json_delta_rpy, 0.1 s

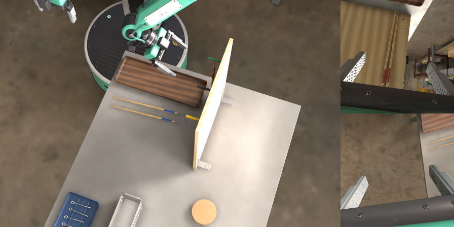R 499 46 423, 0 0 -100, 0 100 0, 110. L 415 440 240, -5 76 -64, -100 -6 0, 110. Camera 1182 790 1759, -34 -18 -92, -40 92 -3

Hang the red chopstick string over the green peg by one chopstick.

{"left": {"position": {"x": 0.0, "y": -0.8, "z": 0.8}}}
